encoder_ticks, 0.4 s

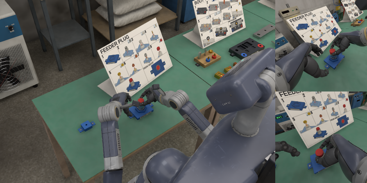R joints -32 15 18 104 -13 -63 67, 565 -72 77, 45 55 -70, 77 -64 0, 18, tips 15 24 124, 16 70 125, 6 45 63, -10 43 56, -22 42 51. L joints 27 37 -46 95 49 -67 7, 541 19 112, 2 -46 -89, -86 44 -24, 60, tips 15 -9 124, 24 -84 126, 6 -84 125, -10 -40 66, -22 -40 60. Torso joints 527. Base. Camera -155 479 1051, 57 -42 -71, -59 -81 0
1678,2217,2258,3235,1900,1332,2816,18,15,24,124,16,70,125,6,45,63,-10,43,56,-22,42,51,2360,2473,1525,3133,2609,1286,2133,60,15,-9,124,24,-84,126,6,-84,125,-10,-40,66,-22,-40,60,527,0,0,2048

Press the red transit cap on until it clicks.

1679,2233,2255,3251,1897,1301,2809,23,15,22,124,15,72,125,6,44,70,-10,41,61,-21,41,55,2360,2473,1525,3133,2609,1286,2133,60,16,-10,124,24,-84,126,6,-85,125,-10,-40,66,-22,-40,60,527,0,0,2048
